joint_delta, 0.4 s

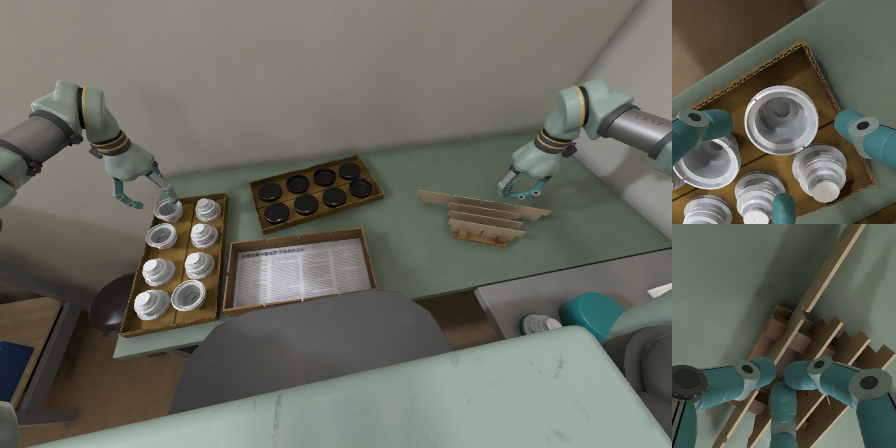R joints 86 73 -94 81 -120 98 1, 455 -553 100, 0 0 -100, -92 40 0, 6, tips 0 -15 144, 8 5 142, -8 4 142. L joints 84 39 -88 57 -126 104 -14, 619 363 103, 0 0 -100, 100 0 0, 78, tips 0 47 147, 41 -24 147, -41 -24 147. Torso joints 386. Base. Camera 98 -15 591, 57 -11 -81, -19 -98 0

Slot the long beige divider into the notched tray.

R453491504492517444527518t500495503i510505504m490506504 L500500500500500501499501t500500500i500500500m500500500 B500500500
